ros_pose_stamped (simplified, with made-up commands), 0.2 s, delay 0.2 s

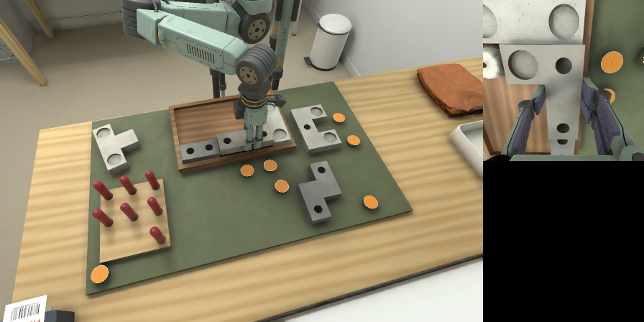R 628 17 75, -1 -1 -100, 96 29 -1, 53. Base. Camera 1104 -6 701, -53 0 -85, -4 100 3
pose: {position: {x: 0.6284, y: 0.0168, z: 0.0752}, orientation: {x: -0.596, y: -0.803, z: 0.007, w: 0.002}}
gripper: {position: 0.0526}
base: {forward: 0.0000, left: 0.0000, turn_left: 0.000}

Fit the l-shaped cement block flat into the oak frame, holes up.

pose: {position: {x: 0.6287, y: 0.0167, z: 0.0679}, orientation: {x: -0.596, y: -0.803, z: 0.007, w: 0.003}}
gripper: {position: 0.0406}
